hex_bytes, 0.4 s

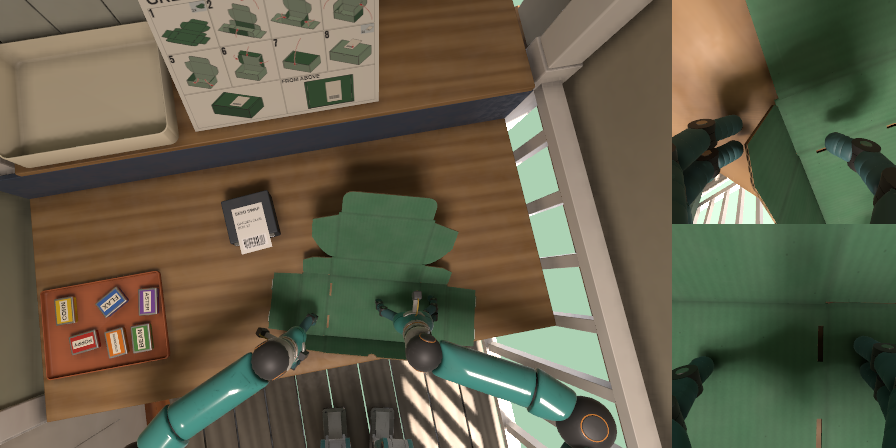R 188 1069 -47, 2 93 37, 100 -2 -1, 117, tips 0 -67 146, 12 64 147, -12 70 145. L -65 1057 -128, 22 97 6, 44 -15 89, 65, tips 0 42 143, 12 -41 144, -12 -41 144. Base. Camera 1089, 1 99 14, 100 -1 0

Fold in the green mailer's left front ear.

8008008008008008002F880080080080080080080080080087FACB7588087F78296FB80080E8058007C980D8007D580D800800800
